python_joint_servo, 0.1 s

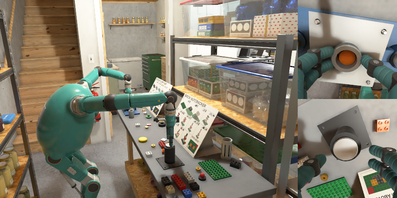R joints 115 95 -92 52 106 -93 -88, 500 -632 132, 0 1 -100, 34 94 1, 65, tips 0 -42 146, 12 41 147, -12 40 146. L joints 125 89 -98 110 -76 79 -41, 482 315 75, 0 0 -100, 9 -100 0, 40, tips 0 29 145, 12 -28 146, -12 -29 146. Torso joints 382. Base. Camera 73 -1673 683, 28 92 -27, 95 -30 -3
right.servo_j([2.011, 1.654, -1.599, 0.912, 1.855, -1.626, -1.528])
right.gripper.move(0.065)
right.move_thumb(0.000, -0.042, 0.146)
right.move_index(0.012, 0.041, 0.147)
right.move_middle(-0.012, 0.040, 0.146)
left.servo_j([2.183, 1.559, -1.712, 1.917, -1.324, 1.383, -0.712])
left.gripper.move(0.040)
left.move_thumb(0.000, 0.029, 0.145)
left.move_index(0.012, -0.028, 0.146)
left.move_middle(-0.012, -0.029, 0.146)
torso.move(0.382)
base.move(0.000, 0.000, 0.000)

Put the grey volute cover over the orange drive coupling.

right.servo_j([2.010, 1.654, -1.600, 0.912, 1.855, -1.625, -1.528])
right.move_index(0.012, 0.041, 0.146)
right.move_middle(-0.012, 0.041, 0.146)
left.servo_j([2.205, 1.554, -1.757, 1.919, -1.325, 1.358, -0.713])
left.gripper.move(0.025)
left.move_thumb(0.000, 0.015, 0.142)
left.move_index(0.012, -0.018, 0.144)
left.move_middle(-0.012, -0.019, 0.144)
